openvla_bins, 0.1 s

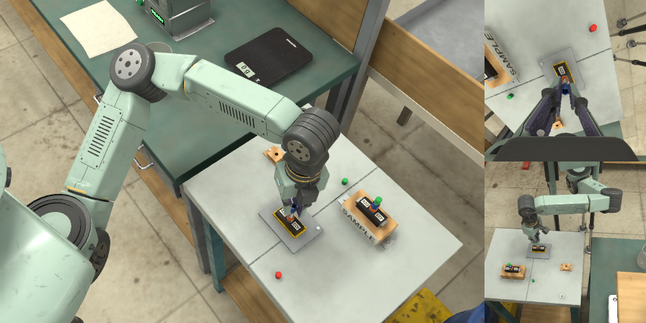R 104 90 876, -1 53 85, -96 22 -15, 13. Base. Camera 884, 1 -53 -85

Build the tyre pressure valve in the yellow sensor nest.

128 130 131 128 128 128 0 128 128 128
